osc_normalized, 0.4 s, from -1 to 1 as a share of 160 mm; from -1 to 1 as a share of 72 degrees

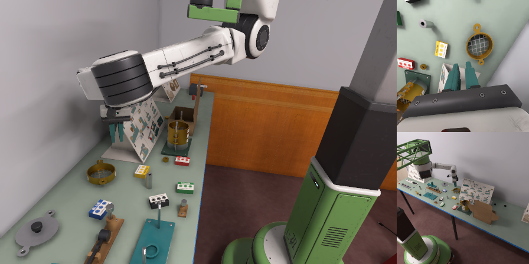R 722 -19 163, -1 0 -100, 89 46 -1, 16. Base. Camera 398 707 586, 4 -90 -44, -99 -9 10

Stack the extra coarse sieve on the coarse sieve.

[0.046, 0.091, -0.502, -0.002, -0.003, 0.021, 0.65, 0.000, 0.000, 0.000]
